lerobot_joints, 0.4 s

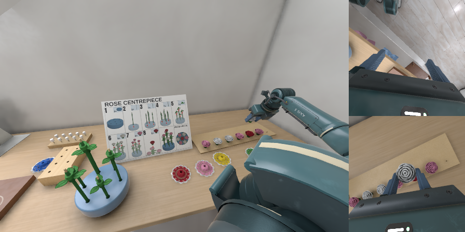R joints 108 121 -92 83 -101 72 0, 211 -769 131, 39 -31 -87, -62 -78 0, 44. L joints 126 79 -109 124 -75 100 -134, 338 331 189, 0 0 -100, 0 100 0, 110. Torso joints 325. Base. Head -43 30. Camera 96 -62 478, 64 -59 -50, -68 -73 0
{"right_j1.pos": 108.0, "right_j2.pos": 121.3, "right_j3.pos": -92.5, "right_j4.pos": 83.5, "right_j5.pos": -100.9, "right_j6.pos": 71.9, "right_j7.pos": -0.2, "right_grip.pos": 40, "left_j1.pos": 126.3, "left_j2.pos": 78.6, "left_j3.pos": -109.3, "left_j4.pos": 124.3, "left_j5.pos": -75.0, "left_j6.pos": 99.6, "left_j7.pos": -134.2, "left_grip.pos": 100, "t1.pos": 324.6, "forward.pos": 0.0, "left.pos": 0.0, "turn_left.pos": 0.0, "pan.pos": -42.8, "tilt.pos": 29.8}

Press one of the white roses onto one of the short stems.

{"right_j1.pos": 109.1, "right_j2.pos": 124.7, "right_j3.pos": -93.5, "right_j4.pos": 99.8, "right_j5.pos": -92.6, "right_j6.pos": 74.7, "right_j7.pos": -11.4, "right_grip.pos": 31, "left_j1.pos": 126.4, "left_j2.pos": 78.5, "left_j3.pos": -109.3, "left_j4.pos": 124.2, "left_j5.pos": -74.9, "left_j6.pos": 99.7, "left_j7.pos": -134.2, "left_grip.pos": 100, "t1.pos": 323.8, "forward.pos": 0.0, "left.pos": 0.1, "turn_left.pos": 0.0, "pan.pos": -42.7, "tilt.pos": 29.8}
